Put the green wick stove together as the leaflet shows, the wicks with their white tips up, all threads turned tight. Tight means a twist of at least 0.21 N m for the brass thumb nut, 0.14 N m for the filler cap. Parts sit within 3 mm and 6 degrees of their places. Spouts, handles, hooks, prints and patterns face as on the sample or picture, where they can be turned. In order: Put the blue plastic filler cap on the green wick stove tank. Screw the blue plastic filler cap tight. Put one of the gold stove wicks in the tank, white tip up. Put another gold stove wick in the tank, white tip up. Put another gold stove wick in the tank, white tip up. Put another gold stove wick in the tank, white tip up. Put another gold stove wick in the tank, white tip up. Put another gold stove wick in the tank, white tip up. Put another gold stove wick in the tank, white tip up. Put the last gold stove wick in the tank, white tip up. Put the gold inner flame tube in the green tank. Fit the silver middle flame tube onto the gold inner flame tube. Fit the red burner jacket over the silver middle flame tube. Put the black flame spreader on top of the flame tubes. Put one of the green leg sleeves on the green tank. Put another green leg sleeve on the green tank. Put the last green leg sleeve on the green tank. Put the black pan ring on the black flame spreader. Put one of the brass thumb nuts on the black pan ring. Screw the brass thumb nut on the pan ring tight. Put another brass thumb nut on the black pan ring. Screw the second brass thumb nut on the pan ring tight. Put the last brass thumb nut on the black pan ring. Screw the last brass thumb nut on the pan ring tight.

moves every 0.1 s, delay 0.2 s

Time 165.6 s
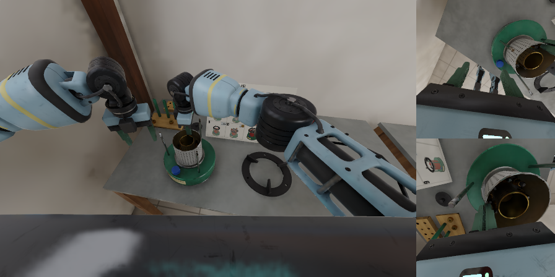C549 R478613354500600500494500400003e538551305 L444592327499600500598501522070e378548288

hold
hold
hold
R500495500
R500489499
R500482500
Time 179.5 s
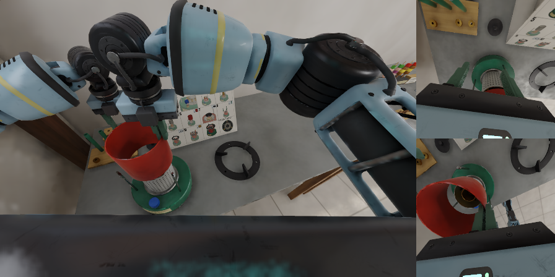C549 R468575314501600500600499508003e544527305 L424592345499600500598501522070e376547286

R500541500
R500540500
R500534500
R499528500
R499519500
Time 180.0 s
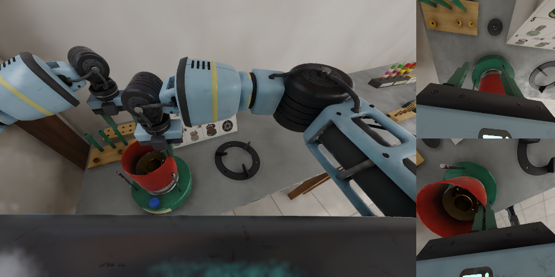C549 R468597314501600500600499508003e545538307 L424592345499600500598501522070e376547286

R500511500
R500504500
R500501500
hold
hold
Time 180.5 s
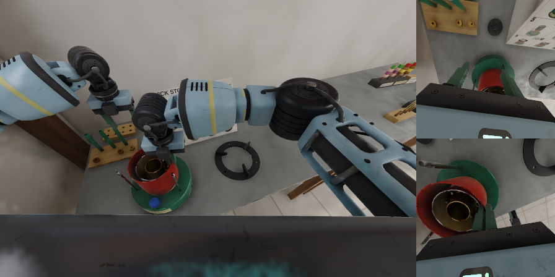C549 R468607314501600500600499508003e544543307 L424592345499600500598501522070e376547286

hold
R501500500500500501500
R502502499501500503500
R503503499
R502504499
R500505500
R500499500
